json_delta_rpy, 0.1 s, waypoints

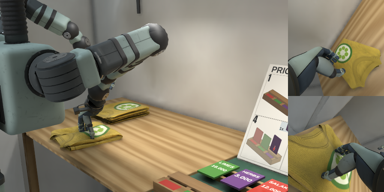R 311 130 20, 1 2 -100, 9 100 2, 80, tips 14 -7 103, 17 82 106, 3 90 105, -11 90 102. L 506 296 135, -8 2 -100, -98 17 8, 32, tips 13 -17 104, 18 -62 105, 3 -61 105, -10 -62 102. Base. Camera -329 -1055 465, 59 77 -23, 79 -62 -5

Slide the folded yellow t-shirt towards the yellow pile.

{"right": {"position": {"x": 0.6, "y": 9.4, "z": 0.1}, "rotation": {"roll": -0.4, "pitch": -0.2, "yaw": 1.8}, "grip": 1.00, "thumb": {"thumb_x": -0.9, "thumb_y": 0.7, "thumb_z": -0.1}, "index": {"index_x": 0.3, "index_y": 0.5, "index_z": 0.3}, "middle": {"middle_x": 0.0, "middle_y": 0.0, "middle_z": -1.0}, "ring": {"ring_x": 0.1, "ring_y": 0.0, "ring_z": 0.0}}, "left": {"position": {"x": 0.1, "y": 0.1, "z": -1.1}, "rotation": {"roll": 0.1, "pitch": 0.0, "yaw": -0.2}, "grip": 0.42, "thumb": {"thumb_x": -0.1, "thumb_y": 0.2, "thumb_z": 0.0}, "index": {"index_x": -0.3, "index_y": -0.9, "index_z": 0.5}, "middle": {"middle_x": 0.3, "middle_y": -0.6, "middle_z": 0.5}, "ring": {"ring_x": 0.1, "ring_y": 0.5, "ring_z": 0.0}}, "base": {"forward": 0.3, "left": 0.2, "turn_left": 0.1}}
